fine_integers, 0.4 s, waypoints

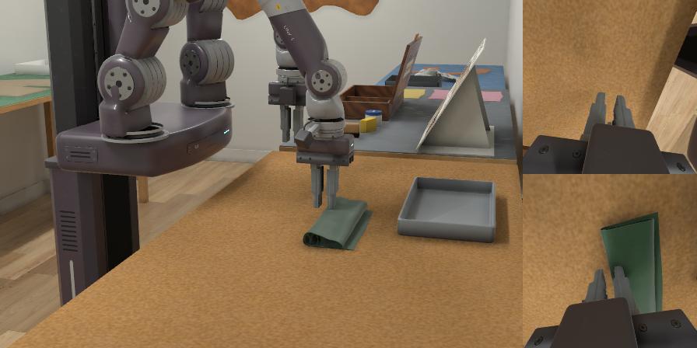R 437 -184 35, 0 0 -100, 100 -2 0, 16. L 297 97 93, 0 0 -100, -100 1 0, 15. Base. Camera 719 -1432 413, -30 92 -25, 95 31 -1
43686,-18360,3492,-22458,-21904,-23,1551,29682,9750,9262,22127,-22299,-106,1540,0,0,0

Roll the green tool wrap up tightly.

47010,-18466,3359,-22452,-21901,-15,1554,29695,9747,9250,22129,-22301,-116,1540,-5,2,1
